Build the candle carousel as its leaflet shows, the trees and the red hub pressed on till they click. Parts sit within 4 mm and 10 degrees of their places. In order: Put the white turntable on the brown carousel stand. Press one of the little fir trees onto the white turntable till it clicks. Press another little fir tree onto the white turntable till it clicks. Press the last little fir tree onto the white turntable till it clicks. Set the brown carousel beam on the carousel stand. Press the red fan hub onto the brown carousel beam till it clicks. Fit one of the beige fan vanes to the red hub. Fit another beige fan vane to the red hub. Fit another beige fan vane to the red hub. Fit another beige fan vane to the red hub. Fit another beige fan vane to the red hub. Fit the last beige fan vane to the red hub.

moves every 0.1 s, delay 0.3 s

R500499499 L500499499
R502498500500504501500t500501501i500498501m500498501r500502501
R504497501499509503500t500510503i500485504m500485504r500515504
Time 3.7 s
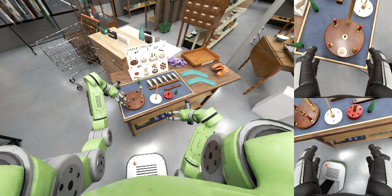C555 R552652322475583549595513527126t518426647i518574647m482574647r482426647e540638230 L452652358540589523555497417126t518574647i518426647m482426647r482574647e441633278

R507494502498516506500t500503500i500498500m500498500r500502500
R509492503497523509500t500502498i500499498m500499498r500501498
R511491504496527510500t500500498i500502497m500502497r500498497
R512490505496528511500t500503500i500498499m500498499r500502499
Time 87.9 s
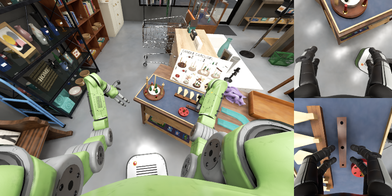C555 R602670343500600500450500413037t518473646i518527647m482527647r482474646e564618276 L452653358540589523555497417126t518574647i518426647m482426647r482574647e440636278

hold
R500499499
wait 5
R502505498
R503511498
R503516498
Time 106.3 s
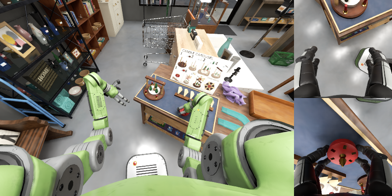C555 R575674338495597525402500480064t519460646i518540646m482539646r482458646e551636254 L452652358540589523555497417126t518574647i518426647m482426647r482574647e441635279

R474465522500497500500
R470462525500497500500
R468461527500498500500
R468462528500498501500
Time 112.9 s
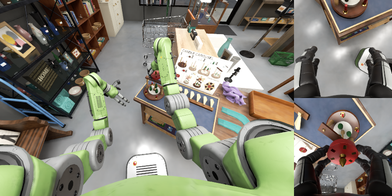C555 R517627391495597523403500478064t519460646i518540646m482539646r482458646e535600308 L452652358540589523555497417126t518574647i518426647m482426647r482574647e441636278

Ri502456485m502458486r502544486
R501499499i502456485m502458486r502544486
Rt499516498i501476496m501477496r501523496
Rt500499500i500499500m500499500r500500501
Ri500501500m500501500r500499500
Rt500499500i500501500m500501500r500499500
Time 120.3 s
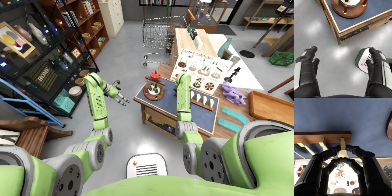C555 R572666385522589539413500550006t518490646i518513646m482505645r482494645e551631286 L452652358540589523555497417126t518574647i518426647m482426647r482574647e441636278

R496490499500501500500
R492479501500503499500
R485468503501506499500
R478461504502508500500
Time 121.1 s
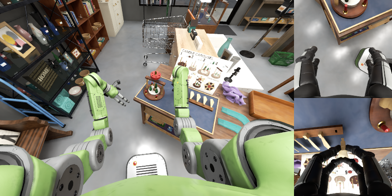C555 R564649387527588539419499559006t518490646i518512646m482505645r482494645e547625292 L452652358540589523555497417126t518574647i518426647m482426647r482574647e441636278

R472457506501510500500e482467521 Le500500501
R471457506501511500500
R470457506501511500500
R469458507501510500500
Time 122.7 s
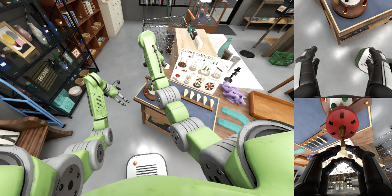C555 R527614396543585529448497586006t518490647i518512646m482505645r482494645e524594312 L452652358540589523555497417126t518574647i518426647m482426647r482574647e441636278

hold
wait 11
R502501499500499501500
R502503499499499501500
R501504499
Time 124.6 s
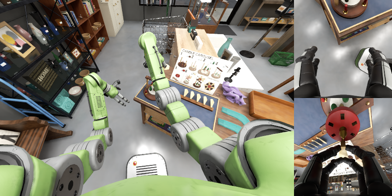C555 R527616397542586528447498585006t518490647i518512646m482505645r482494645e524595312 L452652358540589523555497417126t518574647i518426647m482426647r482574647e441636278

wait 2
R501502499
R501505499
R501505498
R501504498
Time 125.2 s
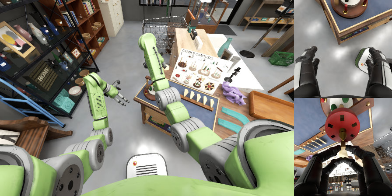C555 R527617397542586528447498585006t518490647i518512646m482505645r482494645e524595312 L452652358540589523555497417126t518574647i518426647m482426647r482574647e441636278

hold
hold
hold
R501500499
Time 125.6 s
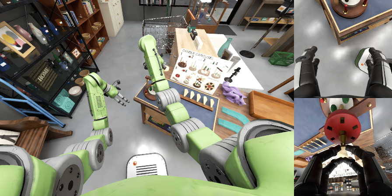C555 R527619397542586528447498585006t518490647i518512646m482505645r482494645e524597312 L452652358540589523555497417126t518574647i518426647m482426647r482574647e441636278

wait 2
Rt500509496i499487495m500490495r500510495
Rt500503499i500496499m500496499r500504499
Rt500499500i500501500m500501500r500499500
Rt500499500i500501500m500501500r500499500
Rt500498500i500502500m500502500r500498500
Rt500498500i500502500m500502500r500498500
Rt500497500i500503500m500503500r500497500
Ri500502500m500505500r500495500
Ri500500499m500506501r500495501
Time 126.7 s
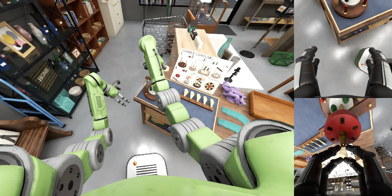C555 R527620397542586528447498585011t518487647i518515647m482508646r482492646e524597312 L452652358540589523555497417126t518574647i518426647m482426647r482574647e441636278

Ri500498500r500496501
Ri500499500r500497500
Rm500502500r500498500
hold
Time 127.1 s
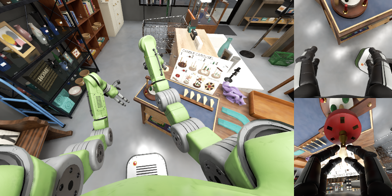C555 R527619397542586528447498585015t518485647i518516646m482513646r482487646e524597312 L452652358540589523555497417126t518574647i518426647m482426647r482574647e441636278

hold
R500490496t500496500i500504500m500504500r500495500
R501483493500499501500m500504500
R511483488499497502500
R523491484498495502500r500499500
R534504482498493502500
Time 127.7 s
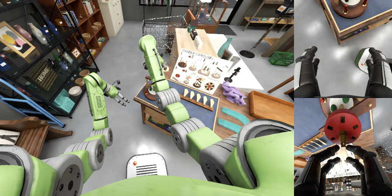C555 R527618396542586528447498585016t518484647i518516646m482516647r482484646e524596312 L452652358540589523555497417126t518574647i518426647m482426647r482574647e441636278

R541517481498492502500
R544526482497491502500
R544530484497491502500
R543534485497491501500
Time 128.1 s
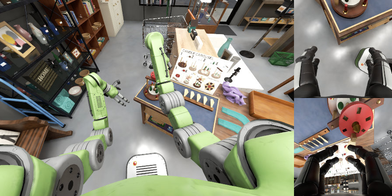C555 R537616390537588531440497580022t518481647i518520647m482519647r482481646e533602305 L452652358540589523555497417126t518574647i518426647m482426647r482574647e441636278

R541536485498491500500
R539536485499490500500
R538537486500490499500
R538539487500490499500
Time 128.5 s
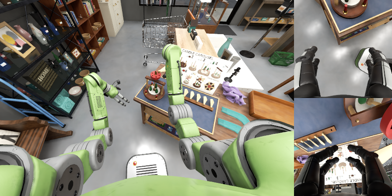C555 R553628384530590532431498572023t518481647i518520647m482519647r482481646e541612299 L452652358540589523555497417126t518574647i518426647m482426647r482574647e441636278

R537540488500490499500
R533537490501491499500
R528533491501493499500
R521527494501495499500
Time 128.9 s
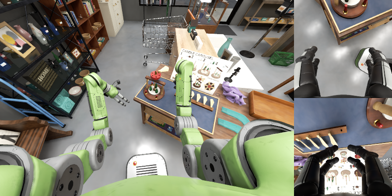C555 R571646378525590535419499559023t518481647i518520647m482519647r482481646e551627286 L452652358540589523555497417126t518574647i518426647m482426647r482574647e441636278

R514521496501496499500
R508513498
R503508500
R501504500
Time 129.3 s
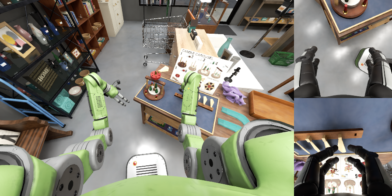C555 R582660376522589539414500551023t518481647i518520647m482519647r482481646e554632280 L452652358540589523555497417126t518574647i518426647m482426647r482574647e440636278

R500502500
hold
hold
hold
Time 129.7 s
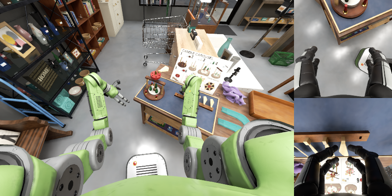C555 R584663376522589539413500550023t518481647i518520647m482519647r482481646e555633280 L452652358540589523555497417126t518574647i518426647m482426647r482574647e441636278

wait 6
R499499499
hold
hold
hold
hold
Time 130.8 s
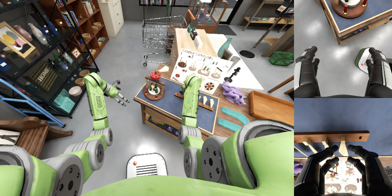C555 R583663376522589539413500550023t518481647i518520647m482519647r482481646e555633280 L452652358540589523555497417126t518574647i518426647m482426647r482574647e441636278

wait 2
R501506501
R502512503
R502514503
R502512502
R501508501
R501505500
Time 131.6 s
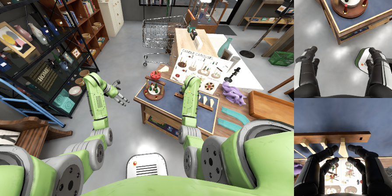C555 R584667377522589539413500550023t518481647i518520647m482519647r482481646e555633280 L452652358540589523555497417126t518574647i518426647m482426647r482574647e441636279

hold
R500500499
hold
Rt500506500i500495500m500495500r500505500
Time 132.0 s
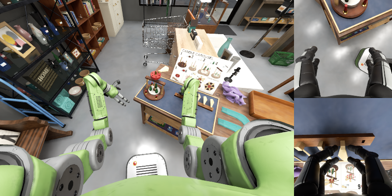C555 R585671378522589539413500550023t518481647i518520647m482519647r482481646e555634280 L452652358540589523555497417126t518574647i518426647m482426647r482574647e441636278

hold
Rt500506500i500495500m500495500r500505500
Rt500506500i500495500m500495500r500505500
Rt500506500i500495500m500495500r500505500
Rt500501499i500499500m500495500r500505500
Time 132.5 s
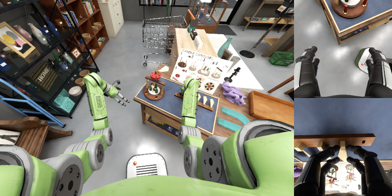C555 R585671378522589539413500550013t518486647i518516647m482515647r482485646e555634280 L452652358540589523555497417126t518574647i518426647m482426647r482574647e441636278

Rt500500499i500500499m500495500r500505500
Ri500500499m500495500r500505500
Rm500495500r500505500
Rt500504498i500494498m500496498r500503498
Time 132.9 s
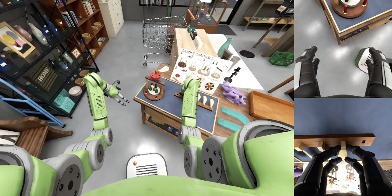C555 R585671378522589539413500550010t518488647i518514647m482510647r482490647e555634280 L452652358540589523555497417126t518574647i518426647m482426647r482574647e441636279

Rt500508497i500488496m500491495r500509495
Rt500512495i500482493m500485492r500515492
R500498499m500486492
R500497499m500486493
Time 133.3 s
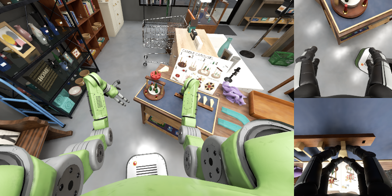C555 R585671378522589539413500550009t518489646i518514646m482506647r482493646e555634280 L452652358540589523555497417126t518574647i518426647m482426647r482574647e441636278

R500495499
R499492499
R499490499
R500490499
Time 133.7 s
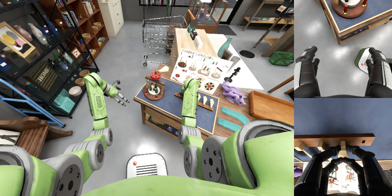C555 R585670378522589539413500550006t518490646i518513646m482505646r482494646e555634280 L452652358540589523555497417126t518574647i518426647m482426647r482574647e441636278

R500492499
hold
hold
R500499499
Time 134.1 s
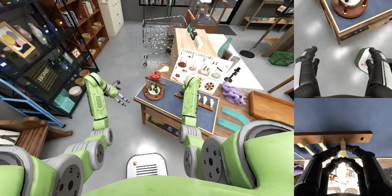C555 R585666378523589539413500550006t518490646i518513646m482505646r482494646e555633281 L452652358540589523555497417126t518574647i518426647m482426647r482574647e441636278

hold
R497494500500499499500
R493484502500497500500
R485473506500496500500
R477464509501494500500
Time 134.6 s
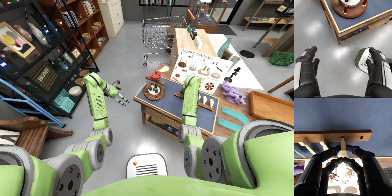C555 R584666378523589539413500550006t518490646i518513646m482505646r482494646e555633281 L452652358540589523555497417126t518574647i518426647m482426647r482574647e441636278

R471458511501492500500e494481516 Le500500501
R469456513501491500500
R468456513501491500500
R468456513500491501500
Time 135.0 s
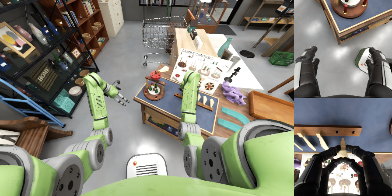C555 R577653381520589542410500543006t518490646i518512646m482505646r482494646e553627286 L452652358540589523555497417126t518574647i518426647m482426647r482574647e440636278

R468456513500491501500
R467456513501491501500
R466457513501491500500
R464459513500491500500
